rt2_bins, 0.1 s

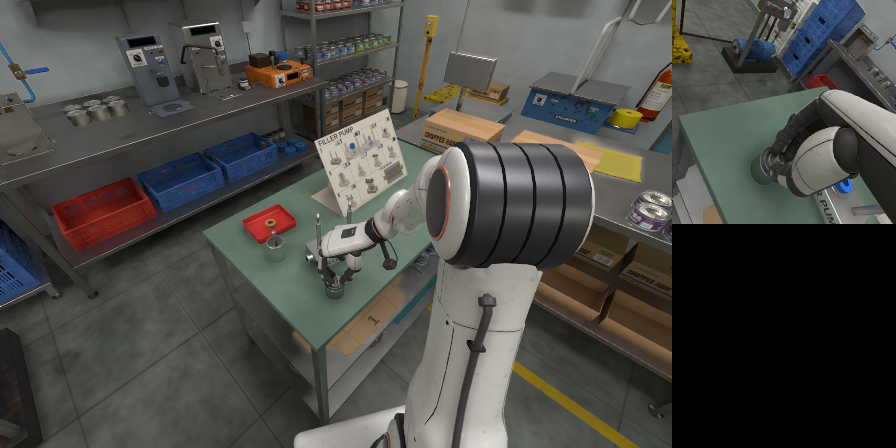R 524 21 73, 2 6 -100, 43 90 6, 12, tips 21 50 176, 34 83 178, 9 83 178, -14 57 94, -30 55 84. Base. Head -13 42. Camera 23 138 744, 72 -16 -67, -22 -98 0

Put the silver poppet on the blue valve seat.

0 128 129 129 128 128 128 236 128 130 128 128 127 128 128 126 128 128 128 128 128 128 128 128 128 128 128 128
